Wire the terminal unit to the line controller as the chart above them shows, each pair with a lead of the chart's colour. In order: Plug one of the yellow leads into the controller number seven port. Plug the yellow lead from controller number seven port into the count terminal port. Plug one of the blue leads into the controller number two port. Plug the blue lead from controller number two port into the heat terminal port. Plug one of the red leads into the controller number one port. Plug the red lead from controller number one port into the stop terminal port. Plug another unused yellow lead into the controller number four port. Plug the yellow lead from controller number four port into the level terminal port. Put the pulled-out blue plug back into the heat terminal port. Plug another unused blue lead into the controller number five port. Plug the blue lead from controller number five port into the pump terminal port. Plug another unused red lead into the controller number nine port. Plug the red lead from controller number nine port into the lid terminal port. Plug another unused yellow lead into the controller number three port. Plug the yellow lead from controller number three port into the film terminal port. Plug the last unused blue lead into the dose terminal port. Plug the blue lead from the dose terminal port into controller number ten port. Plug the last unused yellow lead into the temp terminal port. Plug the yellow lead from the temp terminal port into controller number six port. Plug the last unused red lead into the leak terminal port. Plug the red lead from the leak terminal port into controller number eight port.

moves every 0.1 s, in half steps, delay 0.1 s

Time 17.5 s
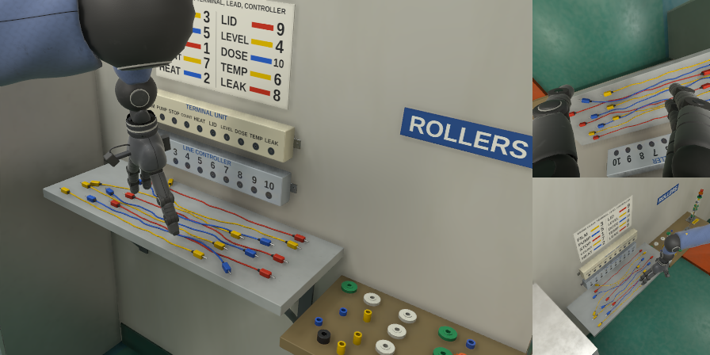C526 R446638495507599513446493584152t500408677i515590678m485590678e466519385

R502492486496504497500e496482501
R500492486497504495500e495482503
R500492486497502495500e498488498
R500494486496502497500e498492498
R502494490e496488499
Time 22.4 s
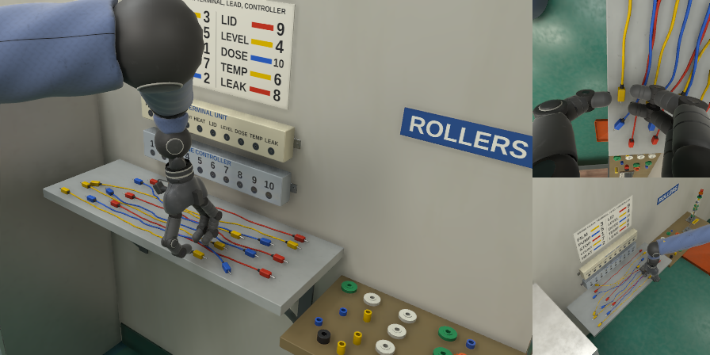C526 R466669502516599499557492582023t500475658i515521659m485521659e466532409

R500504502t500500501i500500501m500500501
R500510502t500503499i500498499m500498499
R500512500500502500500t500502500i500499500m500499500
R500512500t500503499i500497499m500497499
R500510500t500501501i500500501m500500501
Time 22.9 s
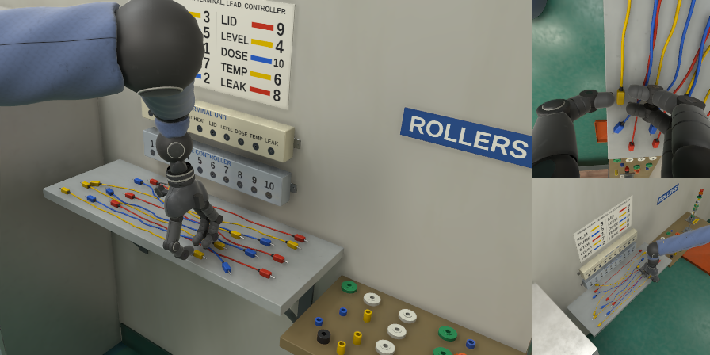C526 R467673502516599499557492582016t500480658i515518659m485518659e466534409

R498506500i500501501m500501501
R498502500
hold
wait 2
R498498500
R498502500
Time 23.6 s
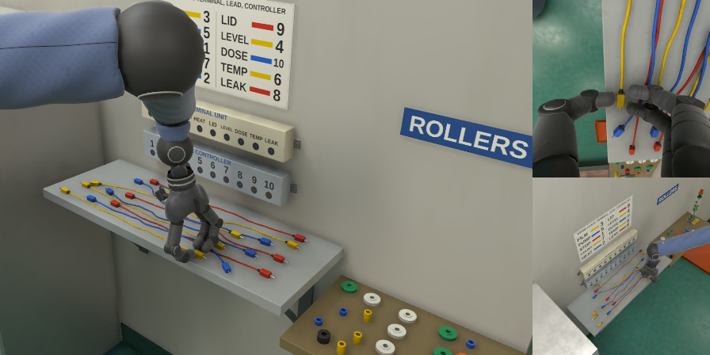C526 R467674502516599499557492582017t500480659i515519660m485519660e466535410

R498504500
R496504499
R496504501
R498496500
R498496500t500499501
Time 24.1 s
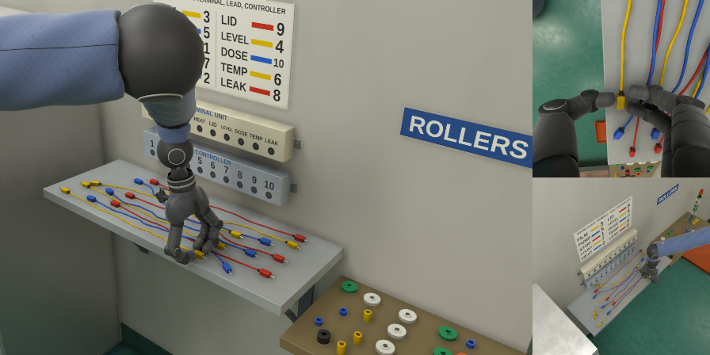C526 R467675502516599499557492582016t500480658i515519660m485519660e466536410

hold
hold
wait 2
R494496501t500504500i500496500m500496500
R493494503t500505500i500495500m500495500
Ri500495500m500495500
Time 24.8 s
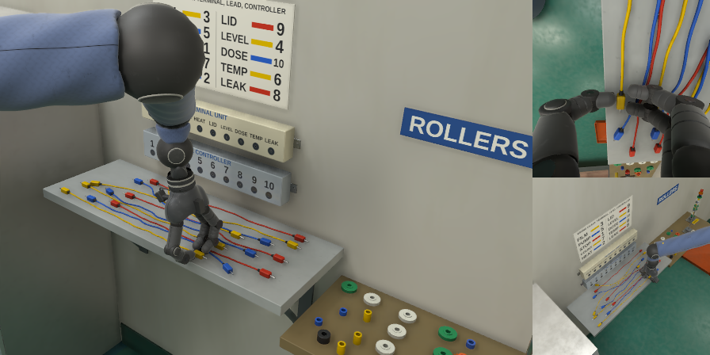C526 R467675503516599499557492582011t500483659i515516660m485516660e466536410

R496494499t500504500i500495500m500495500
Rt500498500i500495500m500500499
R498494500i500495500
Ri500494499m500501499
Ri500494499
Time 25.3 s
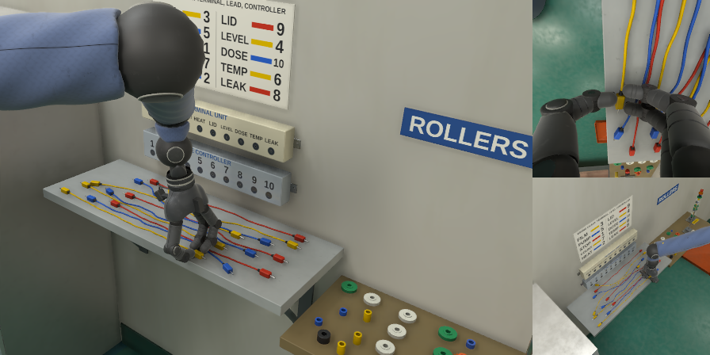C526 R466674503516599499557492582008t500482659i515510660m485515660e466536410

Ri500494500
Rt500502499i500500499
Rt500507497i500497497m500496498
Rt500512494i500493495m500492496
Rt500514492i500489494m500489495
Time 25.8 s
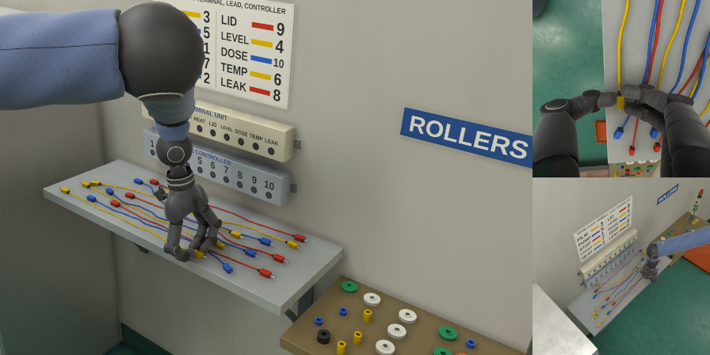C526 R466674503516599499557492582006t500483659i515508660m485514659e466536410

Rt500514492
hold
Ri500488493m500491496
Rt500514491
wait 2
R498488500
R498478500
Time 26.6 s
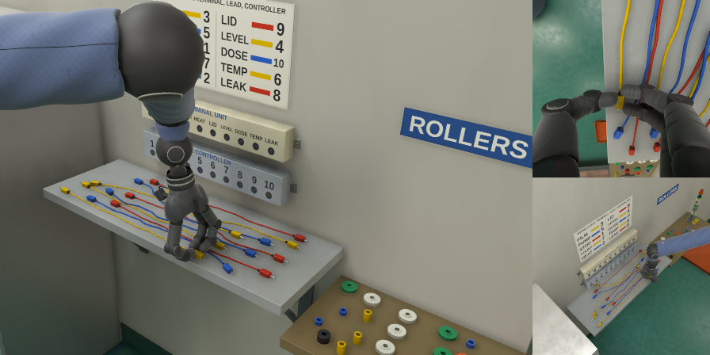C526 R466674503516599499557492582004t500483659i515508660m485513659e466536410

R498462500
R496448499
R494432499500492500500e498462486
R492426497500482500500
R492434501498472500500
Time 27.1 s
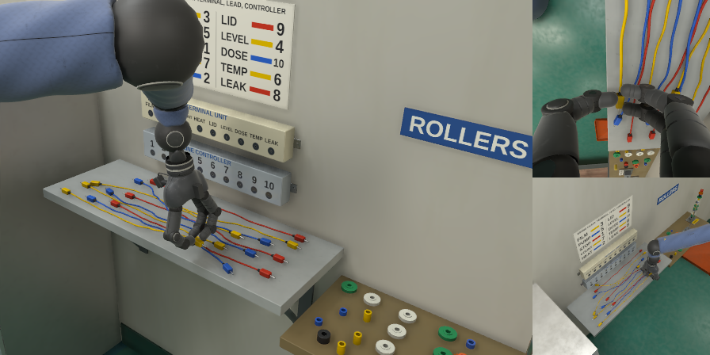C526 R466659502516599500552491585004t500483659i515508660m485513659e466527405

R489454506498466502500
R485472516498464502500
R482480524498464500500
R479486529498464500500e494488523
R477490533498464500500e494488527
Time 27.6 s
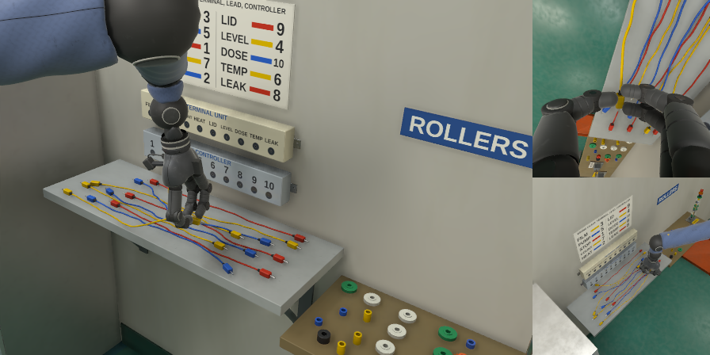C526 R463652506515599503525493597004t500483659i515508660m485513659e465522406

R479492533498462500500
R481496533498462500500
R484496536498464500500
R488496537498464500500
R492496537498464500500e494498527
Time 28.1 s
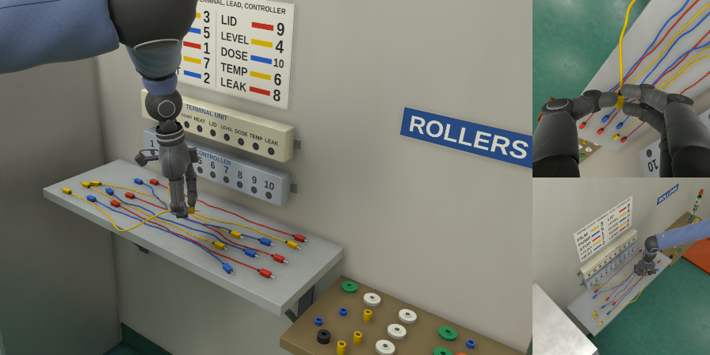C526 R459651516513599506490495599004t500483659i515508660m485513659e463520414

R494498538498462500500e491494531
R498496538498462500500
R502496537500464498500
R504496537500464498500
R511498536498464498500
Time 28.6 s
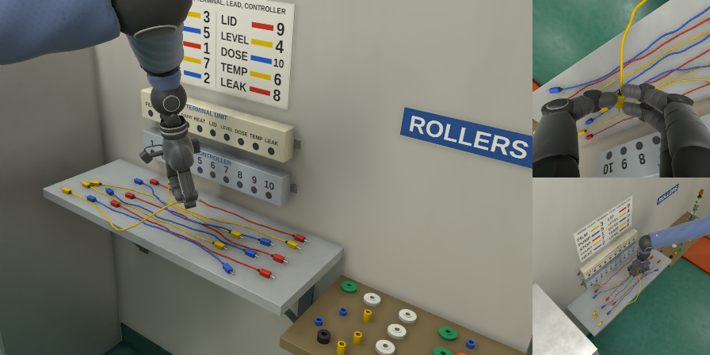C526 R459651526511599509457497590004t500483659i515508660m485513659e461518422

R517498537498464498500
R521498538500464498500e489494533
R523496536500464498500e489494531
R523496536500464498500
R524502538498466498500
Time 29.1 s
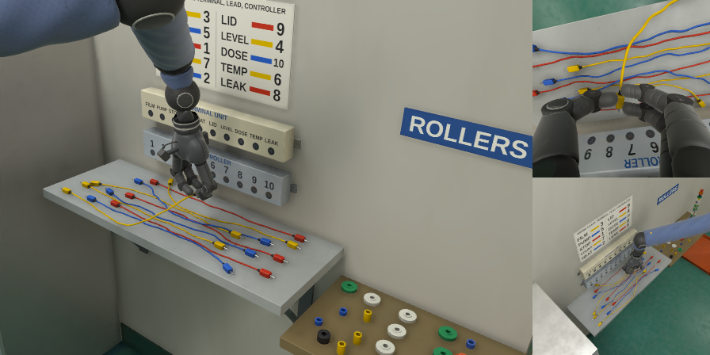C526 R465651536509599511429499570004t500483659i515508661m485513659e458517429

R528502543498470498500
R526504540500480498500
R521506534500490498500
R511502520
hold
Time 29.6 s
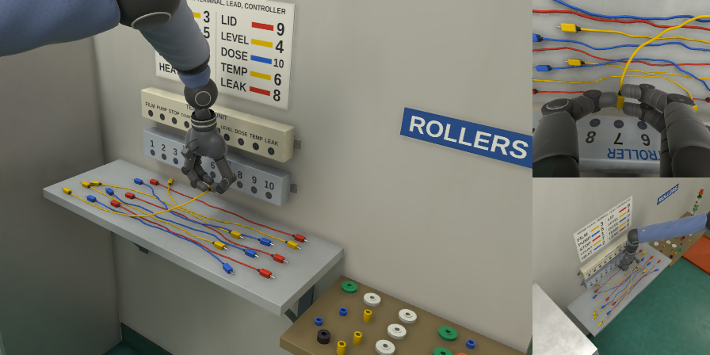C526 R471653546507599511416500554004t500483659i515508661m485513659e455519438

hold
hold
hold
hold
hold
hold
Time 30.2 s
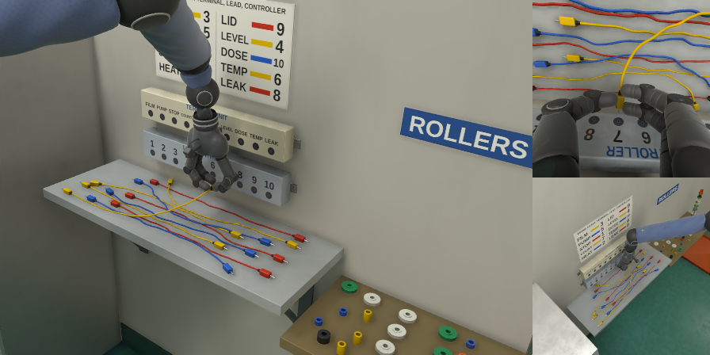C526 R472653546508599511416500555004t500483659i515508661m485513659e455519438

R499496504
R501494506502500498500
R503494509
R503494509502498498500
R502494510502498498500
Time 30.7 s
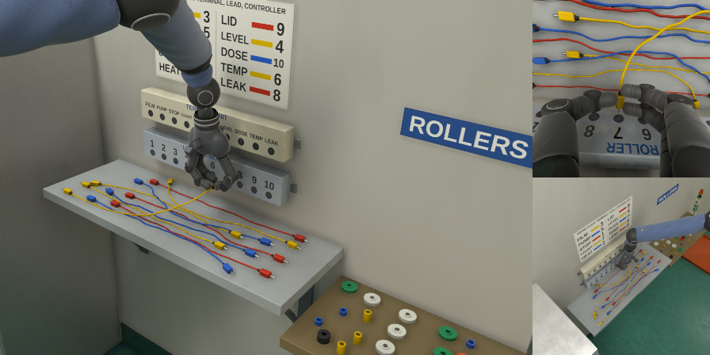C526 R473653549508599513416500554004t500483659i515508661m485513659e455519439

R503494509502500498500
R503494509502500498500
R503498509
R503500509
R501502506
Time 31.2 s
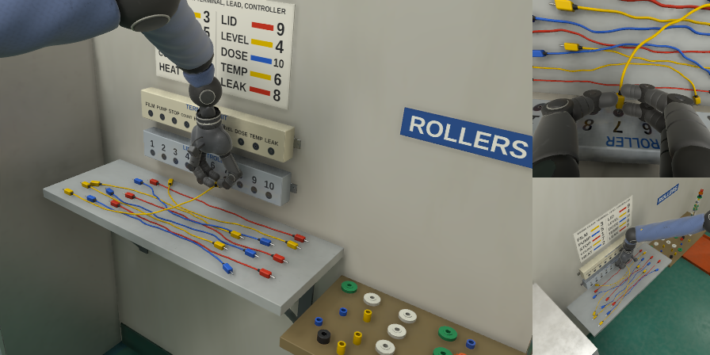C526 R475653551509599514416500554004t500483659i515508661m485513659e455520440

R501500506
R505498509
R506498511e498520514
R506498513e500528510
R506498511e500526510
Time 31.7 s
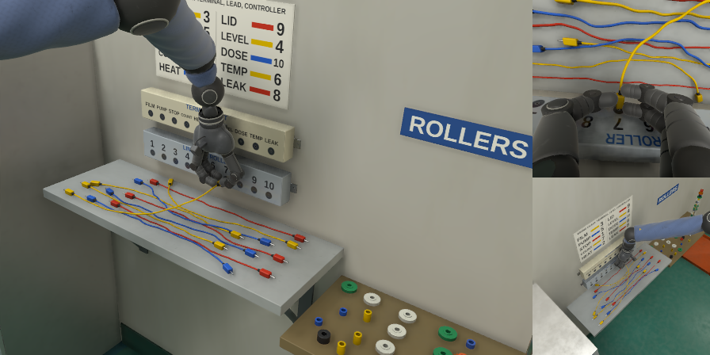C526 R476653553509599514416500554004t500483659i515508661m485513658e455522441

R508498513
R508498515
R510498516
R496498499
hold
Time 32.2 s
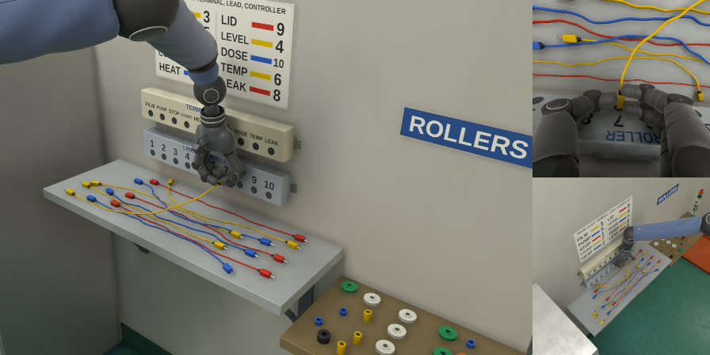C526 R476653553509598515416500554004t500483659i515508661m485513659e455524441

R498500498
hold
hold
hold
R503498509
R508498515
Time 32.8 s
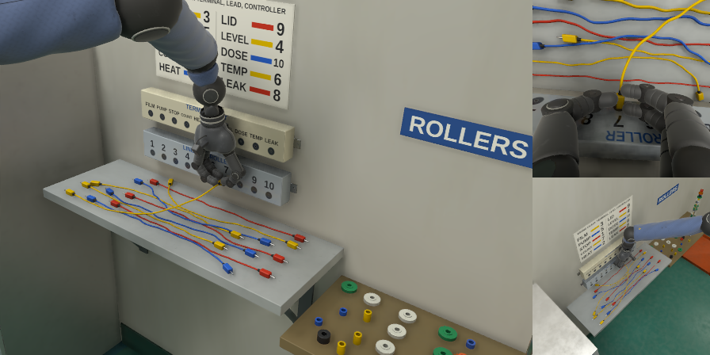C526 R476653553509599514416500554004t500483659i515508661m485513659e455524441

R509498518
hold
hold
R503498507i500488493
R500498500t500509495i500494496m500495498
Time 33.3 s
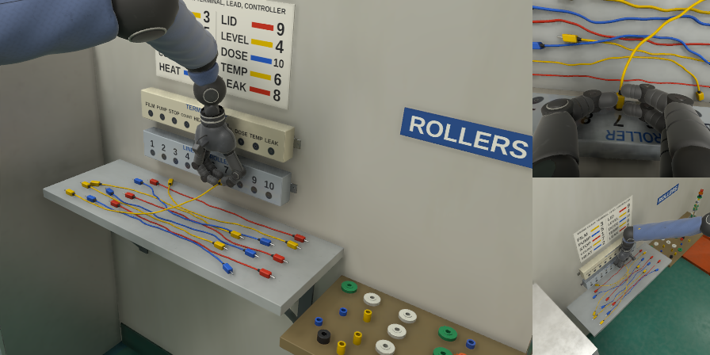C526 R476653554509599514416500554005t500483659i515508660m485513659e454524442

R498498500t500499498i500507499m500505500
Rt500491501i500511499m500511501
Rt500489502i500513500m500512502
Rt500491501i500512501m500513504
R494492501t500497499i500507501m500512503
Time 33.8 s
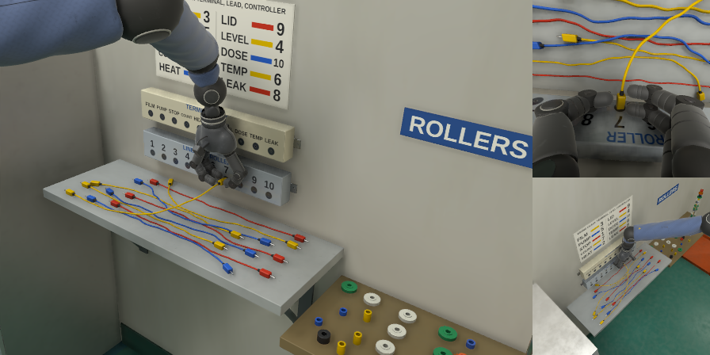C526 R477653553509599515416500554027t500473660i515523660m485523659e455524441

R492488499
R486472488498498500500m500506501
R475460476498494500500m500500501
R444466481500482500500m500496500e503474482
R416482493500470500500e496478497
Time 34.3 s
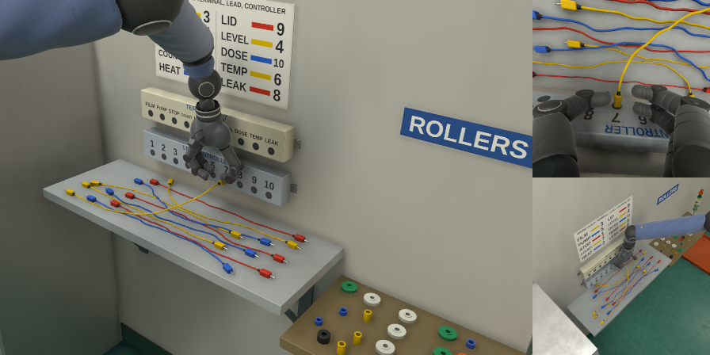C526 R468647550508599515411500546030t500473659i515524660m485527661e456519436

R397498510498464502500m500497499e489488519
R394510520498464502500
R393514524498464500500
R393516522498462500500
R392514520498462502500e479502545
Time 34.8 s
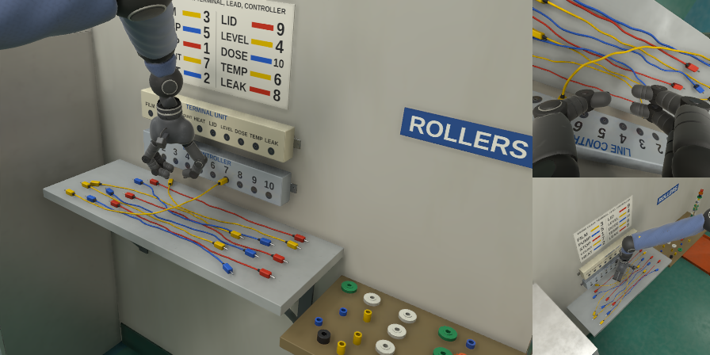C526 R443650555503599515401501516029t500473659i515524660m485525660e452516443

R392514520498462502500e477500547
R391512522500462502500e477504547
R391514522500464502500e474506549
R393514522498464500500
R392516520498462500500
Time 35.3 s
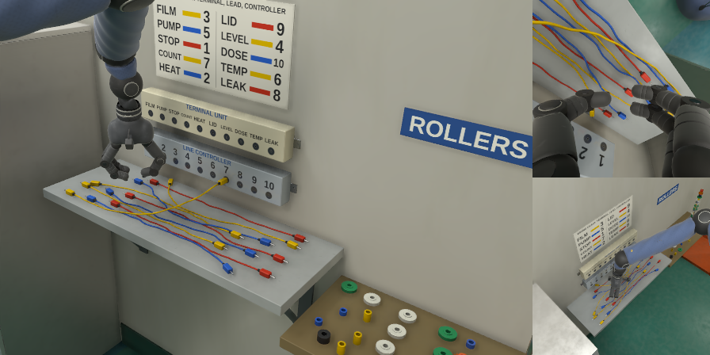C526 R411655561497599513403500477029t500473659i515524660m485525660e444515457

R391514522500462500500
R391514522500464500500e461508559
R391514522498464500500e454504564
R392516520498462500500e452508563
R396520520500464500500e452516561
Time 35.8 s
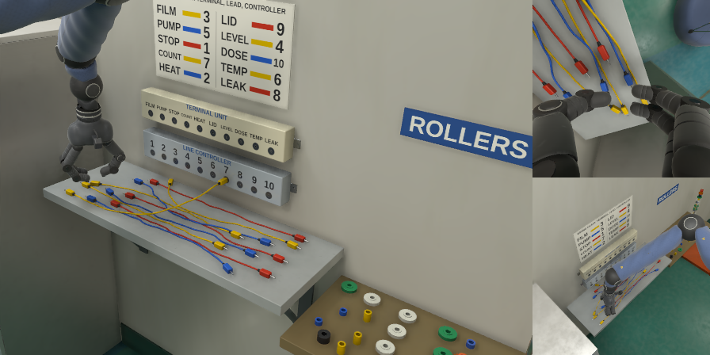C526 R382660566493599510416500445029t500473659i515524660m485525660e433516473

R406526518500466500500e455518556
R440538511500478500500e469530542
R475546504500490500500e486536524
R494532501
hold
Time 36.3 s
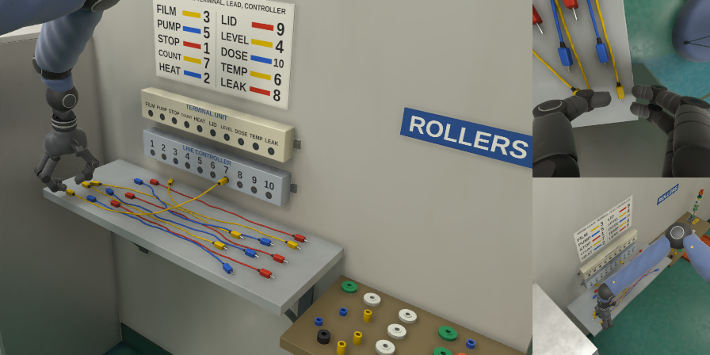C526 R372669568492599509425500434029t500473659i515524660m485525660e425522483

hold
hold
R498506500t500503500i500498500m500497500
R500516500t500503499i500497499m500498499
R500522500500502500500t500502500i500498500m500498500
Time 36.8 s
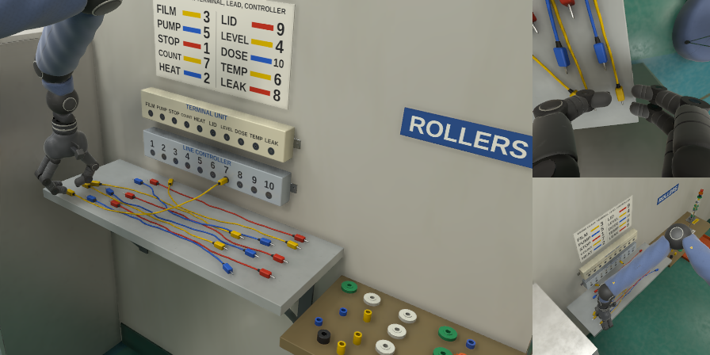C526 R372671568492599509425500434025t500475658i515523660m485523660e426523483

R500522500t500503499i500497499m500497499
R498520498500502500500t500501500i500500501m500499500
R498514498t500502499i500497499m500498499
R498506500t500499501i500501501m500500501
Ri500501501
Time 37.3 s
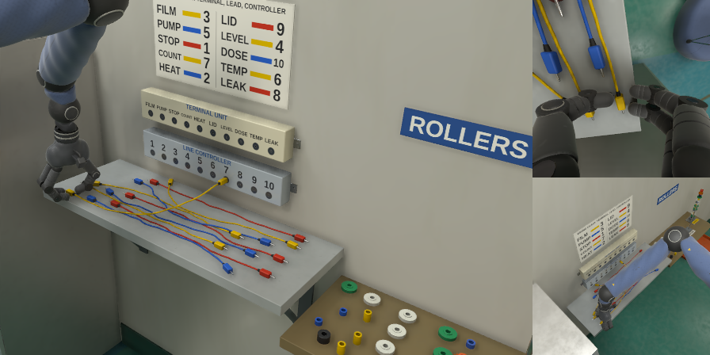C526 R372675568492599509424500435022t500477658i515520659m485522660e426527483

Ri500502502
Ri500503502
Rt500505500i500498502m500496500
R496498499i500497502m500495500
Rt500505500i500496501m500495500
R498496500t500504500i500496501m500495500
R498494500i500496501m500494500
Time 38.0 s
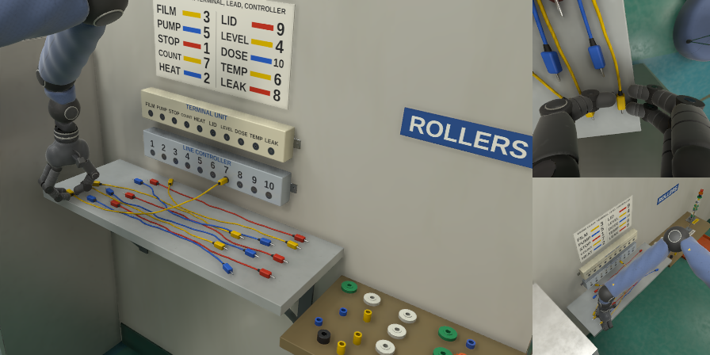C526 R372675568492599509424500435012t500482659i515517660m485517661e426527483

Rt500498500i500496501m500500499
R496494499i500495500m500501499
Ri500494499
Ri500494500
Rt500503498i500499499m500498499
